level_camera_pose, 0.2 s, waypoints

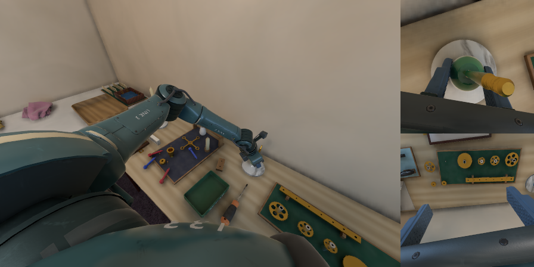R 444 125 31, 0 100 0, -84 0 54, 110. L 264 535 397, 48 86 15, 30 0 -95, 44. Base. Head 32 42. Camera 583, 0 67 74, 100 0 0
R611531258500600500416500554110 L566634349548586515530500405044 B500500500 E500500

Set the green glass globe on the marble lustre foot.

L566634349548587515530500405035
